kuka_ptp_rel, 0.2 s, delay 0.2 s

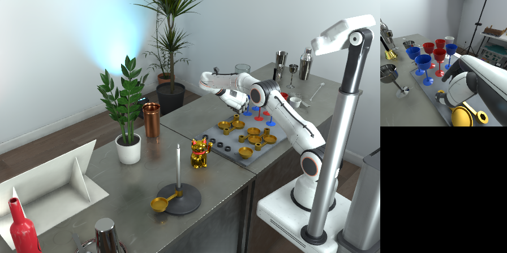R joints 6 61 49 -78 102 126, 771 -276 96, 31 -42 -85, -79 -61 1, 25, tips 21 34 177, 21 99 178, 9 62 106, -14 57 94, -31 55 84. Torso joints 585. Base. Camera -532 1072 1115, 67 -52 -53, -61 -79 0

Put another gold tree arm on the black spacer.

PTP_REL {A1 0.01, A2 0.21, A3 -0.13, A4 0.02, A5 -0.08, A6 0.09}
GRIP(24.1)
